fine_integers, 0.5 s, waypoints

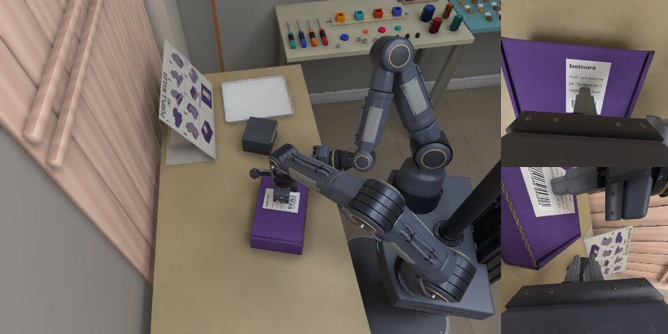R 475 -135 925, 94 -4 -34, 34 -2 94, 16. L 502 -12 888, 1 0 -100, 0 -100 0, 0. Base. Camera 444 579 1928, 14 -55 -82, -98 -18 -5
47489,-13527,92476,14866,14250,10003,1627,50155,-1206,88829,31406,24,108,0,0,0,0

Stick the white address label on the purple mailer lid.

54145,-19609,90439,15315,14033,9561,1627,48712,-1277,90117,31407,13,13,0,-1,-20,-3
